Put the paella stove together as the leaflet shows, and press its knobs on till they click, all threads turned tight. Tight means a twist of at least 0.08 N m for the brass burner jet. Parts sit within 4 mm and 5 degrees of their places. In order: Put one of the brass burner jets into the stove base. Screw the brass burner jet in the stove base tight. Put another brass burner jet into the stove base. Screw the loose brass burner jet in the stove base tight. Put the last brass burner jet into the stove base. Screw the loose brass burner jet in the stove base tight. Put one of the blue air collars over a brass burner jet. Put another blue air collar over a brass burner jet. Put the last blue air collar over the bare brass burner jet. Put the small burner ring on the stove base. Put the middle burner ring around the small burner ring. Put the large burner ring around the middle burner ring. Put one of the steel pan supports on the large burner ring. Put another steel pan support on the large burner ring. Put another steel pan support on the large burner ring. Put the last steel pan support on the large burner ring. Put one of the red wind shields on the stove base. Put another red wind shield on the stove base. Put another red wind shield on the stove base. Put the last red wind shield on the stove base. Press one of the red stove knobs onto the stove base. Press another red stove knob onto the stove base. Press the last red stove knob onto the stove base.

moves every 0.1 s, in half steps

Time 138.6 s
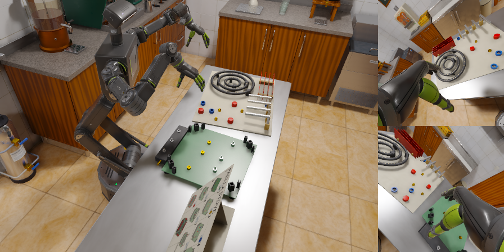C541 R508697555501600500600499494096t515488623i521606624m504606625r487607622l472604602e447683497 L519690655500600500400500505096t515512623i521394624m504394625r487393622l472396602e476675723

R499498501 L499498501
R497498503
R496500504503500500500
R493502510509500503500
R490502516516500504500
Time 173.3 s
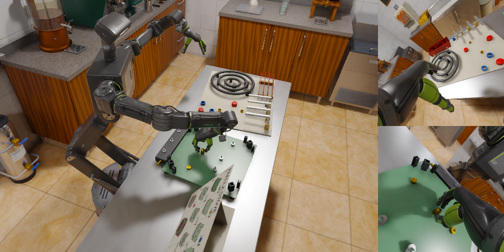C541 R525749496501600499402501518020t515529624i524564625m506564625r490541566l479539559e479690481 L514695643501600500400501502096t515512623i521394624m504394625r487393622l472396602e453685699

Rt500499500i500496500m500496500
R497498500500498500500i500496501m500496501
Ri500496500m500496500
Ri500495500m500495500
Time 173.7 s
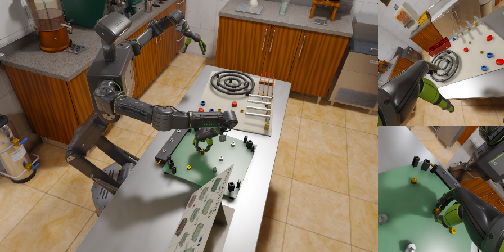C541 R525748496501600499401501517016t515529624i524560626m506560625r490541566l479539559e479690481 L514695643501600500400501502096t515512623i521394624m504394625r487393622l472396602e453685699

Ri500494500m500495500
Ri500495500m500495500
Ri499500499m500495500
Rt500503500i499496499m500499500
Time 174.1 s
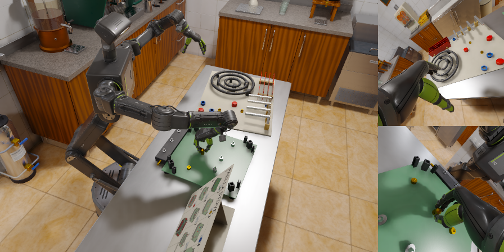C541 R525748496501600499401501517012t515528625i524557626m506554626r490541566l479539559e479690481 L514695643501600500400501502096t515512623i521394624m504394625r487393622l472396602e453685699

Rt501510498i498493498m500497498r500500499l500500499
Rt501514497i498491498m499496497r500500497l501500497
Rt501514496i498490497m499494497
R499498499500512500500i498490496r500500497l501501497
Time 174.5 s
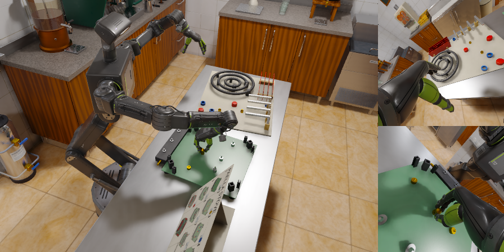C541 R525748495501600499401501517009t515531624i524556626m506553625r490540563l479539557e479690481 L514695643501600500400501502096t515512623i521394624m504394625r487393622l472396602e453685699

R497498500500538500500r500500497l501501497
R497498500499566499500
R497498497499588499500t503513496m500497498r500500497l500500498e465504453
R497496497501600499500t504515495i497490496m500497498l500500498
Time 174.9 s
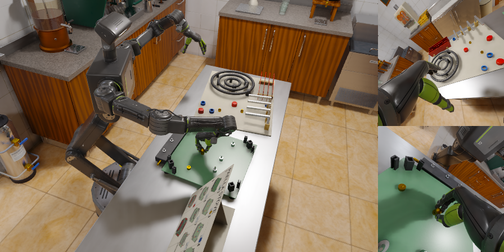C541 R525749496501600498418502558007t513531624i524555626m506552624r490540560l479540554e475691475 L514696643501600500400501502096t515512623i521394624m504394625r487393622l472396602e453685699

R496496499501606499500t505517495i497489496m500496498r500501497e439500428
R496496499500608500500t506519494i497488495m500494497l500501498
R494496497500608500500r500501498e419494428
R493496499501608499500t507519494r500501498
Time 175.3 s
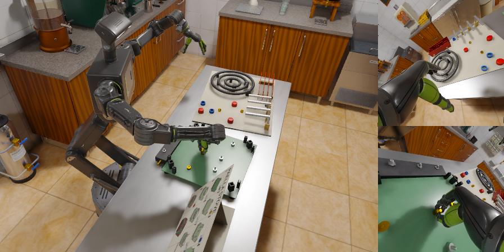C541 R526749496500600498483502599007t512532624i524554626m506552624r490541557l479541552e460691460 L514696643501600500400501502096t515512623i521394624m504394625r487393622l472396602e453685700

R493494499501608499500t508519494l500501499e414486442
R492494500501602499500
R490494502501590499500
R489496503500580500500e454478481
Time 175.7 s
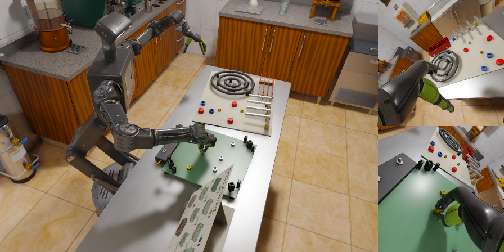C541 R526749495501600499555500584007t512533624i525555626m506553625r490542556l478542551e444688450 L514695643501600500400501502096t515512623i521394624m504394625r487393622l472396602e453685700

R490496504500574500500t509517494i496487494r499501500
R489496506500570500500
R489496506500568500500e487494496
R490496507499568501500e497512497
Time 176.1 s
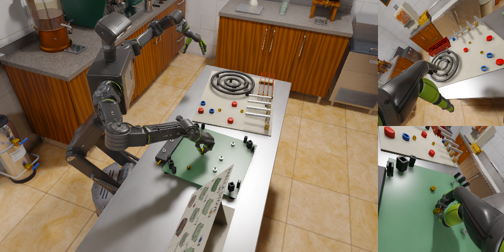C541 R526749494501600499590499544007t513534623i524557626m506554625r490543556l478542551e438685448 L514695643501600500400501502096t515512623i521394624m504394625r487393622l472396602e453685700

R490496507499572501500t509516495i496484494e504520498
R492494509500574500500e517512505
R492494509500582500500
R493496510500592500500t507515495i497481492
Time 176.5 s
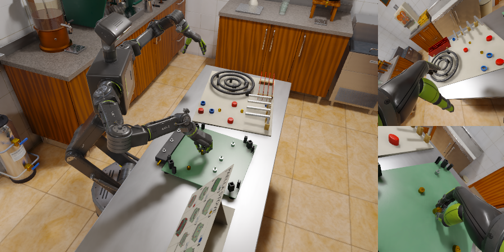C541 R525749494501600500599499489007t515534624i523559627m506554625r490543556l478542551e441688448 L514695642501600500400501502096t515512623i521394624m504394625r487393622l472396602e453685699

R495496511499600501500
R496496510499604501500
R497496511499604501500e592482563
R497496511499606501500
